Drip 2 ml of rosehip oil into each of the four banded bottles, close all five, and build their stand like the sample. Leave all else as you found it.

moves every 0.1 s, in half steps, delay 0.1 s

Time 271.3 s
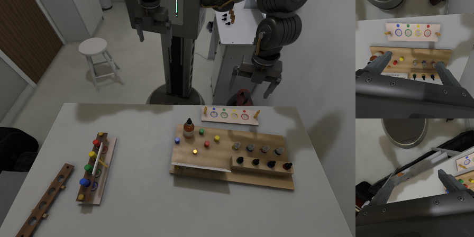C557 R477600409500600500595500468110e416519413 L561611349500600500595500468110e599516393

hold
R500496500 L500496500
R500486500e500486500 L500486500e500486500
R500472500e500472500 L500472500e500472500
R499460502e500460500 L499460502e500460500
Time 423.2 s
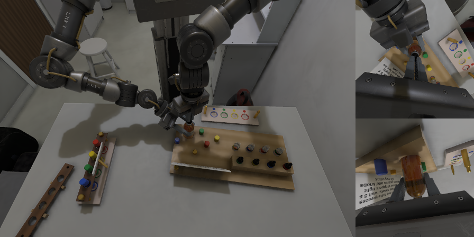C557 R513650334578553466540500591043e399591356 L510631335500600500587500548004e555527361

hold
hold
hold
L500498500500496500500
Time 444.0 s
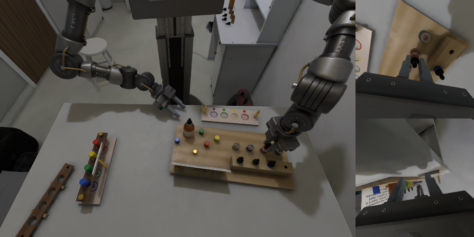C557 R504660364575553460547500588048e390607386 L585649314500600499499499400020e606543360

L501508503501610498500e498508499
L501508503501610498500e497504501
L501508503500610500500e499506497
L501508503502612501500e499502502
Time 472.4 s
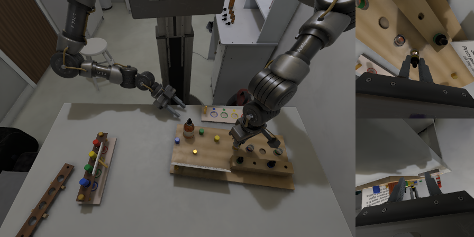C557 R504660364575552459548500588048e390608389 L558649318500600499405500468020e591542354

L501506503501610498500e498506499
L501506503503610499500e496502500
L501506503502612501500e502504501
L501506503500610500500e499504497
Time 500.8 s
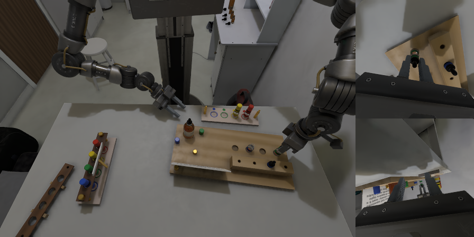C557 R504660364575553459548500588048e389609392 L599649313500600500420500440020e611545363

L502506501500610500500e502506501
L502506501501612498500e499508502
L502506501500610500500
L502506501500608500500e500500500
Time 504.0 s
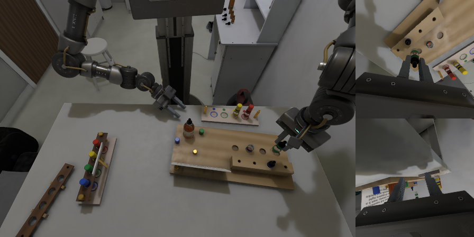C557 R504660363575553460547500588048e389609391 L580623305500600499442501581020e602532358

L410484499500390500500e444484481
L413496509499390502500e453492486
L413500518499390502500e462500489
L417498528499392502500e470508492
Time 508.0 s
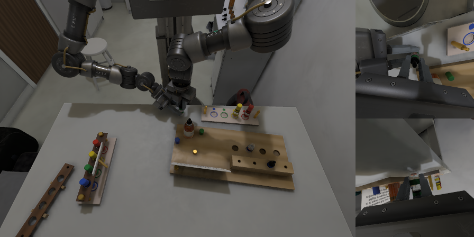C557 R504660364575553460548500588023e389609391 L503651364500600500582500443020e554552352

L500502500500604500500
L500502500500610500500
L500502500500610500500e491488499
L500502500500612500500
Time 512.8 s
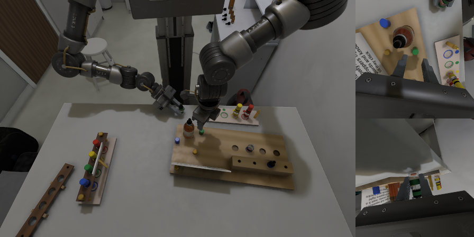C557 R504660364575553460547500588023e389609391 L524644336500600500561500579036e571538350

L500526500
L500512500
hold
hold
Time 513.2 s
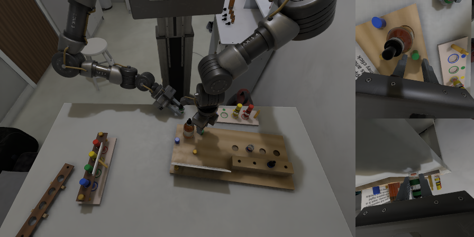C557 R504660364575553460547500588023e389609391 L524651336500600500561500579036e570543350

hold
L502508501
L501518503
L501530503
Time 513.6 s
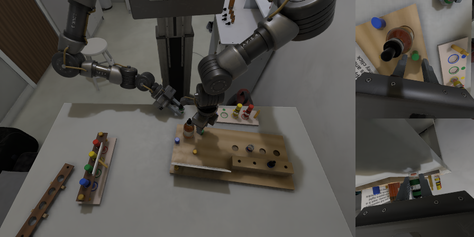C557 R504660364575553460547500588023e389609391 L524651336500600500561500579036e570544350

L500536500
L500530500
L500516500
L500506500
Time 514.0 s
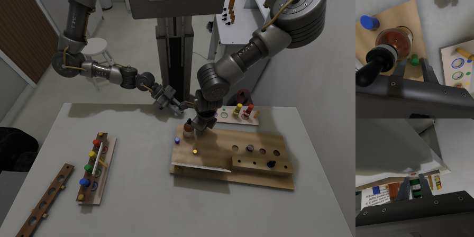C557 R504660364575553460547500588023e389609391 L524658336500600500561500579036e569549351

hold
hold
L500500500500500500464
hold
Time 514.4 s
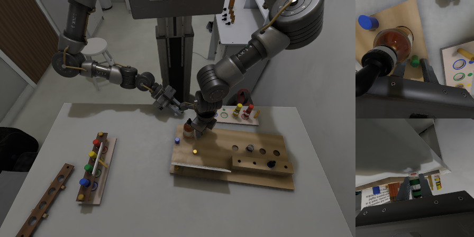C557 R504660364575553460547500588023e389609391 L524659336500600500561500579036e568549351

hold
hold
hold
hold
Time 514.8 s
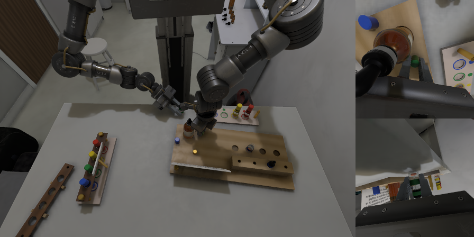C557 R504660364575553460547500588023e389609391 L524659336500600500561500579019e568549351

hold
hold
L500490500
L500480500
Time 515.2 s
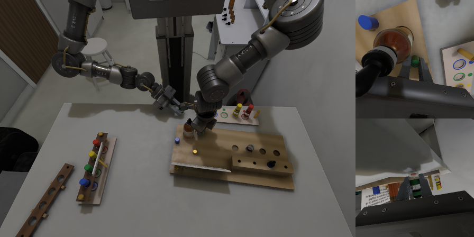C557 R504660364575553460547500588023e389609391 L524659336500600500561500579019e568549351

L502464501
L500448500
L500432500
L499426502
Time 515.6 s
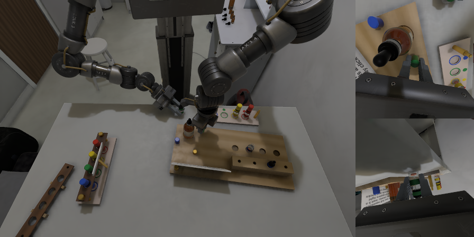C557 R504660364575553460547500588023e389609391 L524652336500600500561500579019e570544350

L498430503
L495438509502498501500
L482454522502492501500
L469472542501484498500e482480499
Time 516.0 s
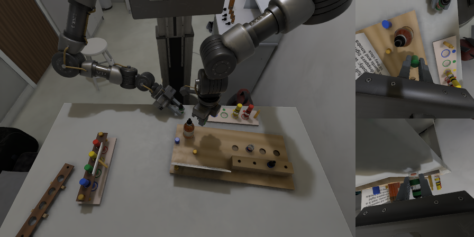C557 R504660364575553460547500588023e389609391 L524637337500600500561501579019e573533350

L453490565501476498500e464496498
L439504580500470500500e451512497
L437520584500468500500
L442528579500468500500
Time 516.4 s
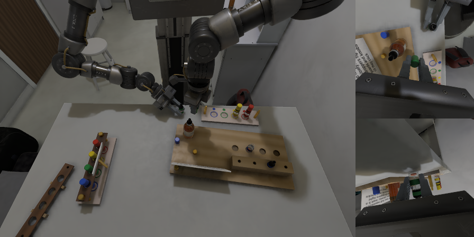C557 R504660364575553460547500588023e389609391 L514634349500600500547500588019e566532350

L453530565500476500500
L468524544500484500500
L484514523502490501500
L495506509
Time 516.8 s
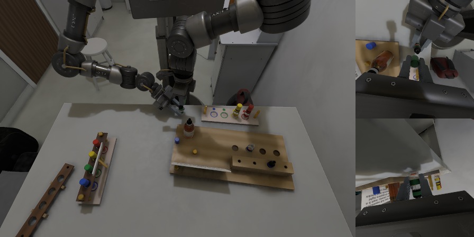C557 R504660364575553460547500588023e389609391 L504639363500600500530500595019e554539350

hold
hold
hold
L501506498
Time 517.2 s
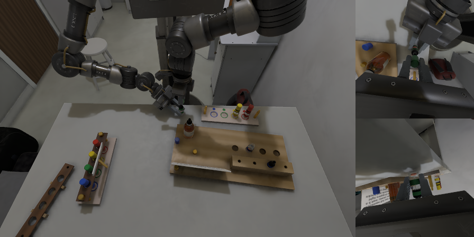C557 R504660364575553460547500588023e389609391 L503640364500600500528500596019e554540350

L504516498498500499500
L503526499
L500532500
L501532498
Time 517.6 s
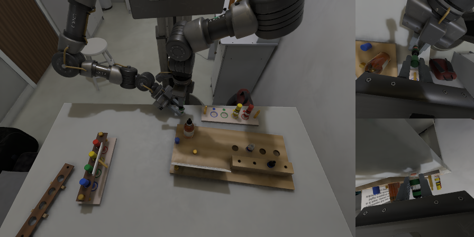C557 R504660364575553460547500588023e389609391 L503643364500600500528500596019e554543351

L503528499
L503524499
L503524499
L504528498
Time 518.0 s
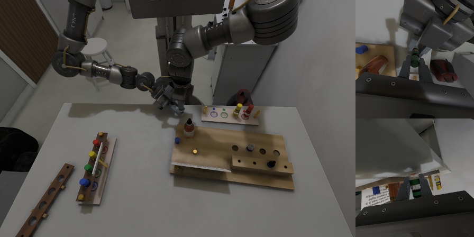C557 R504660364575553460548500588023e389609391 L503648364500600500528500596019e553546351

L504530498
hold
L505530499
hold
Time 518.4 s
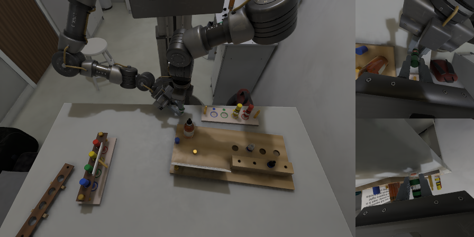C557 R504660364574553460548500588023e389609391 L503648364500600500528500596019e553547351

hold
L507522495
L507514495
L507502495
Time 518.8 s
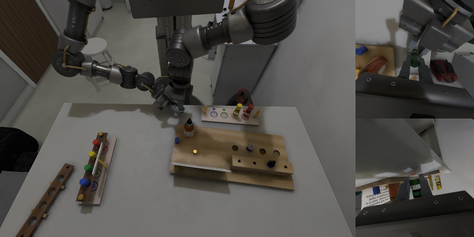C557 R504660364574553460548500588023e389609391 L503648364500600500528500596019e553547351

L507492495
L506490497
L505490499
L503492499
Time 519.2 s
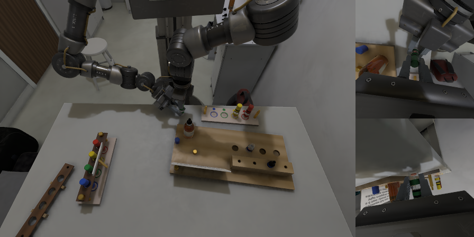C557 R505660363575553460547500588023e390609391 L503647364500600500528500596019e553546351

hold
hold
hold
L504496498500500500511
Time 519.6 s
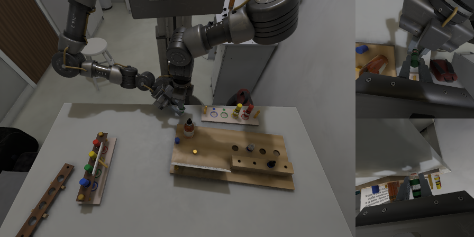C557 R505659363575553460547500588023e390609391 L503647364500600500528500596019e553546351

hold
hold
hold
L500498500
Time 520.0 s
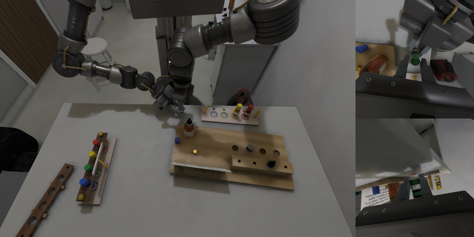C557 R504660364575553460547500588023e389609391 L504647364500600500528500596030e554546351

hold
L500496500
L500490500
L504480498500494500500
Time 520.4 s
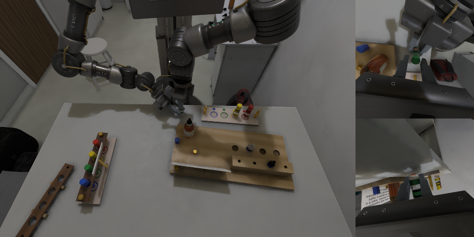C557 R504660364575553460547500588023e389609391 L504646364500600500528500596030e554545351

L511470493500480500500
L525466482500458500500
L537468468500436500500
R500496500 L549478459500416500500
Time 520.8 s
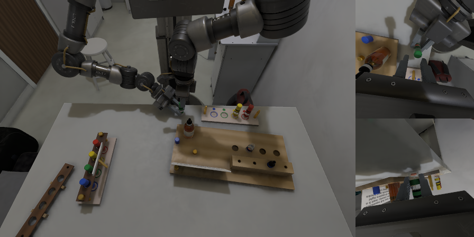C557 R504660364575553460547500588023e389609391 L506640362500600500512500599030e558541350

R500488500 L559488451500400500500
R504472500 L563496449500392500508e570504504
R511456502500502500500 L561500448500392500500e566504506
R526440504500508500500 L561500448500390500500e560506508
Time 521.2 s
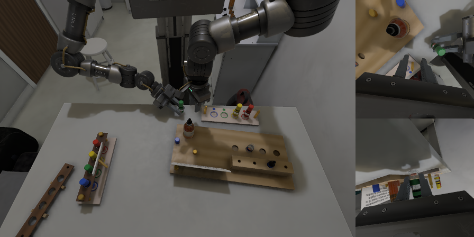C557 R504657364575553460547500588023e389608391 L518637352500600500445500584030e572541350

R550430506500514500500 L563500449500390500500
R574434509498522499500 L563500449500392500500
R597448513498528499500e640586566 L565500448500390500500
R606468516500532500500e680590596 L565500448500390500500e542496511
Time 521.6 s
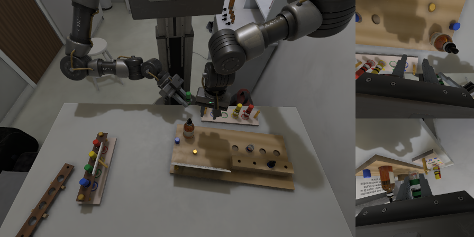C557 R514644365571553453556500583023e399615392 L531637341500600500401500517038e585543352

R608488517500534500500e700570610 L563500449500392500500e534490509
R601510518499532502500e688540603 L561500448498390499500e533500510
R584526515499530502500e649514578 L561500448498390499500
R563536511499522502500 L561500448500392500500
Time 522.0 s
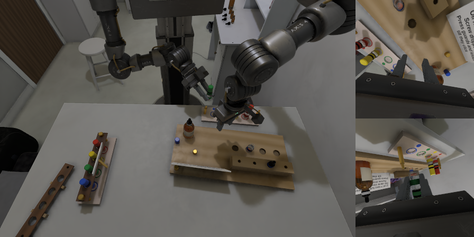C557 R537640368558553438573500569023e437629412 L545637329500600500420500440038e593543355

R540542507499514502500 L561500448500392500500e521506508
R520534502500506500500 L561500448500390500500e512496503
R506520501 L561498448500390500500e505490499
R499510502 L561498448500392500500e503494502
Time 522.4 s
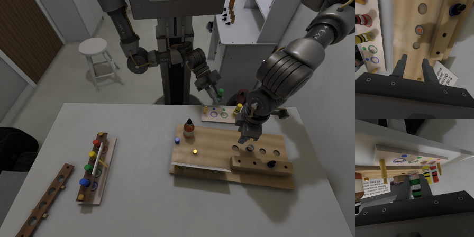C557 R547648370550553432580500559023e451629419 L558637318500600500489500401038e598544357

L561500448498392499500
L561500448500392500500e490514497
L563500449500390500500e482510492
L556500452498398499500e476510490
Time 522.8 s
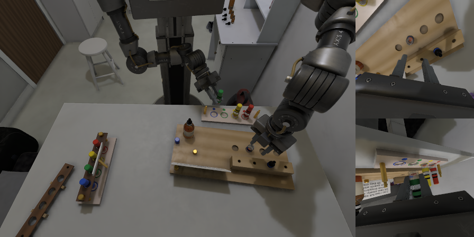C557 R546649370551553432580500560023e451629419 L572637307500600500565500424038e598545356

L547502460498414499500e471514490
L536502470500438500500e468514491
R500500500 L523504481500462500500
L511502490498482499500
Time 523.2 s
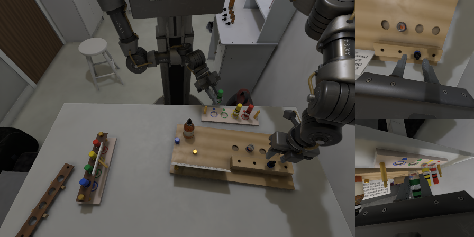C557 R546650370551553432580500560023e451629419 L582637298499600500598501478038e592547355

hold
L500500500
L500500500500500500500
hold
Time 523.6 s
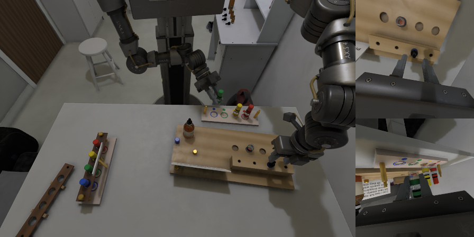C557 R547649370551553432580500560023e451629419 L583638297500600499599500486038e590548354

hold
hold
hold
hold
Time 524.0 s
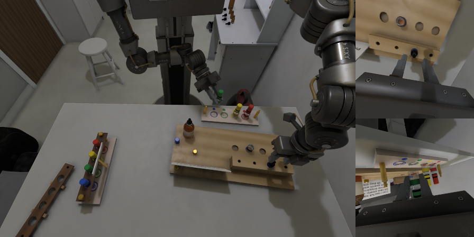C557 R546649370551553432580500560023e451629419 L584638297500600500599500486038e590548354

R499500502
hold
R499498502
hold
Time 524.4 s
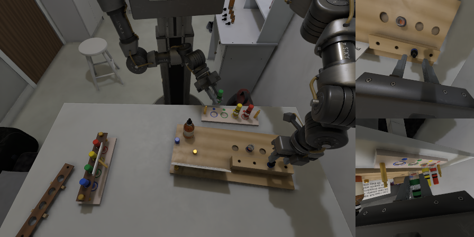C557 R546649370551553432580500560023e451629419 L583638297500600500599500486038e590548354

hold
R500500500
Re501496475
Re502492450
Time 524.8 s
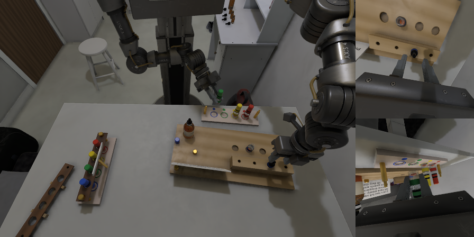C557 R546649370551553432580500560023e451629419 L584638297500600499599500486038e590548354

Re503488439
Re507484441
R503502495e507486456 L499506502
R509506489e507492476 L498514503501500498500
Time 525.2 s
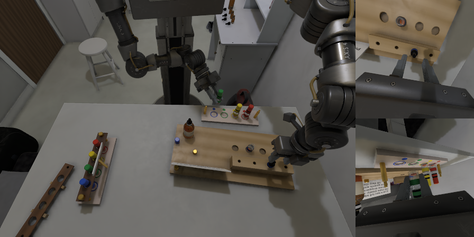C557 R546649370551553432580500560023e451627408 L584638297500600499599500486038e590548354

R517512480e508494486 L496528502
R524520468e509492484 L496540502
R525522461e510492483 L497542501
R525522466e512494488 L500534500
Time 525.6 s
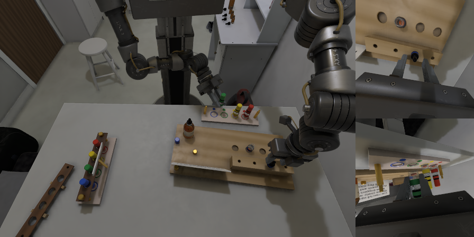C557 R550652365550553432580500559023e453625403 L583643297501600500599499486038e587552354

R519518476500500500500e511496493 L500520500
R510510487 L500506500500500500462
R503510495
R500514500
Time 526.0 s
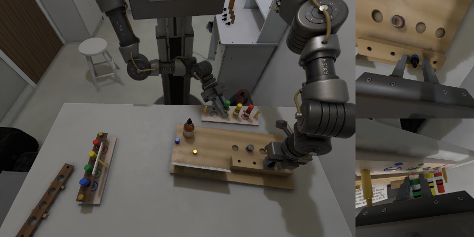C557 R554656360550553431581500559023e455624402 L583648297500600500599500486038e584556354

R497514501
R500510500
hold
R500510500502500501500
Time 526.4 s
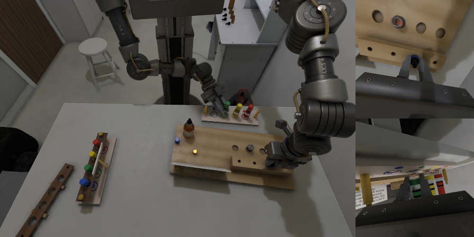C557 R554657360551552431581500559023e455624402 L583648297501600500599500486020e584556354

hold
hold
R500506500
R500502500
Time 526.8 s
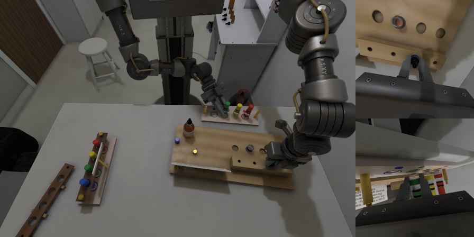C557 R554657360551552431581500559023e455624402 L583648297500600500599500486020e584556354

R500496500
R500492500
R498492499
hold
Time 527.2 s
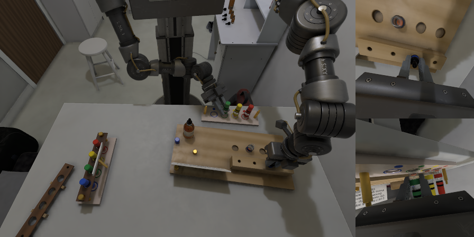C557 R554657360550553432581500559023e455624402 L583648297500600500599500486020e584556354

R499498502
hold
hold
R499504502
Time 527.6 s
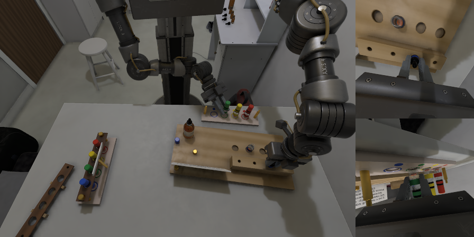C557 R554656360550553432581500559023e455624402 L583648297500600500599500486020e584556354

R498506503
R496510502
R497512501
R499510502
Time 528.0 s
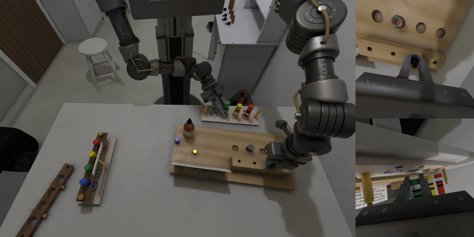C557 R554657360550553432581500559023e454624403 L583648297500600500599500486020e584556354

hold
hold
R499506502
R499502502
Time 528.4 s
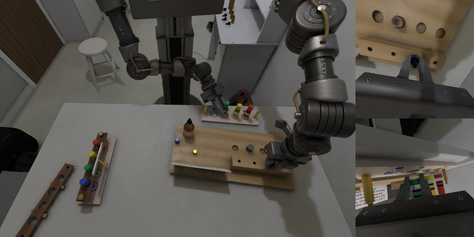C557 R554657360551552431581500559023e454624403 L583648297500600500599500486020e584556354

R499496502
R500492500
R500492500
R500496500
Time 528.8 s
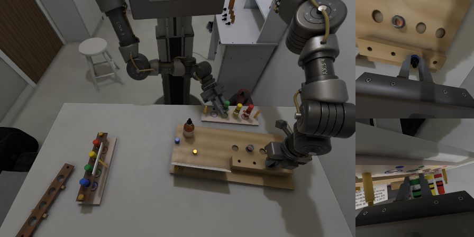C557 R553657360550553432581500559023e454625403 L583648297500600500599500486020e584556354

hold
hold
R502500497
R503500495
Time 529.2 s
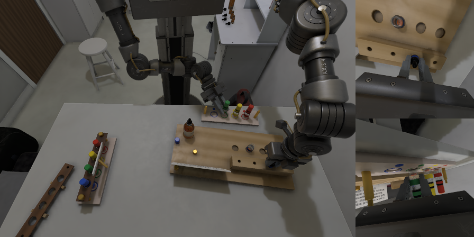C557 R553656360550553432581500559023e454624403 L583648297500600500599500486020e584556354

R503504495
R502510497
R501512498
R500510500e502498497
